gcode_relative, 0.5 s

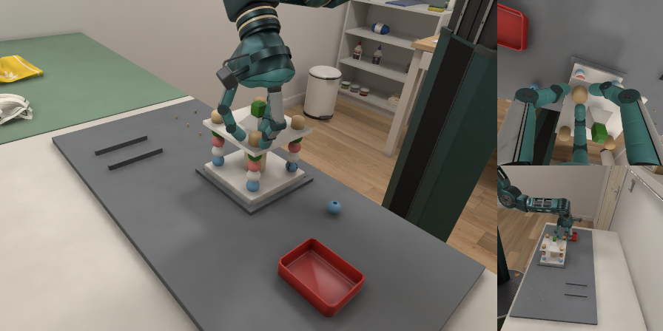R 407 329 155, 0 0 -100, 50 -87 0, 33, tips 0 -26 152, 21 12 152, -21 12 152. Base. Camera 425 835 429, -1 -83 -56, -100 -2 5

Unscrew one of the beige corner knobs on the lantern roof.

G91 G1 X-0.2 Y0.3 Z0.1 A0.0 B-0.1 C-54.4 S25.0
M100 (thumb) 0.0 6.2 1.0
M100 (index) -4.9 -2.4 0.6
M100 (middle) 4.4 -2.9 0.9
